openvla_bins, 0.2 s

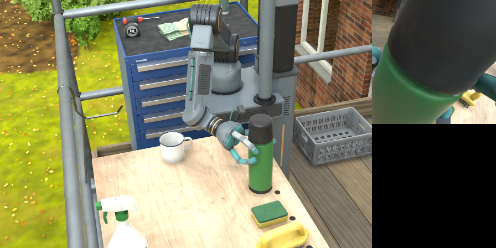R 222 86 1542, 74 46 -50, -67 45 -58, 69, tips 0 -70 145, 19 23 142, -14 23 141. Camera 1120, -6 -82 -57

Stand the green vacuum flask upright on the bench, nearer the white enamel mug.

128 128 128 128 128 128 248 128 125 129 145 131 130 107 135 129
